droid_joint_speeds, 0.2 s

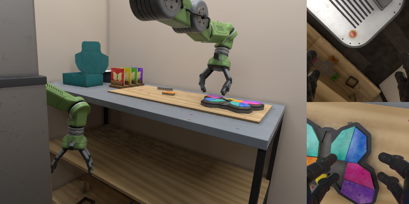R joints 5 42 31 21 59 -150 -42, 584 -255 926, -34 -2 -94, -13 99 3, 65, tips 18 -41 147, 18 41 146, -18 41 147, -18 -41 147. L joints -19 -44 38 63 162 76 132, 175 152 585, -14 0 -99, -70 71 10, 126, tips 18 74 147, 18 -74 147, -18 -74 147, -18 74 147. Torso joints 736. Base. Camera -280 -544 1058, 80 55 -22, 57 -82 5

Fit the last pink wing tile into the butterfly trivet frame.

[-0.06, -0.10, 0.27, -0.17, -0.06, -0.14, -0.43, 0.48, 0.000, 0.000, 0.000, 0.000, 0.000, 0.000, 0.000, 0.000, 0.000, 0.000, 0.000, 0.000, 0.00, 0.03, -0.09, 0.10, -0.02, 0.05, -0.02, 0.00, 0.000, 0.000, 0.000, 0.000, 0.000, 0.000, 0.000, 0.000, 0.000, 0.000, 0.000, 0.000, -0.004, 0.000, 0.000, 0.00]
